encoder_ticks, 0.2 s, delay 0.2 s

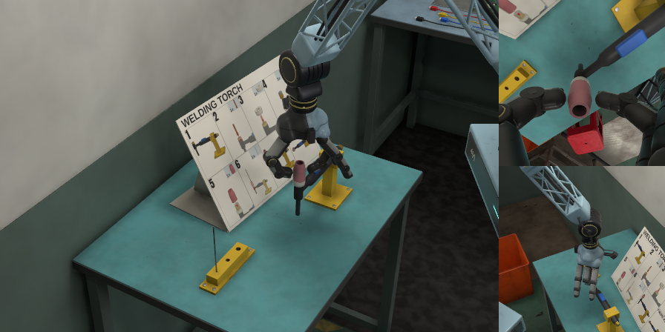R joints -20 34 -43 129 44 33 106, 535 -136 175, 0 0 -100, -96 -29 0, 35, tips 0 -32 158, 30 101 174, 0 27 160, -30 104 172. Torso joints 586. Camera 631 1297 1196, 1 -82 -57, -100 -1 0
1820,2437,1561,3511,2554,2427,3256,35,0,-32,158,30,101,174,0,27,160,-30,104,172,586

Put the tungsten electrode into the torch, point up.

1814,2432,1554,3511,2547,2431,3262,35,0,-33,158,30,124,158,0,23,160,-30,125,156,586
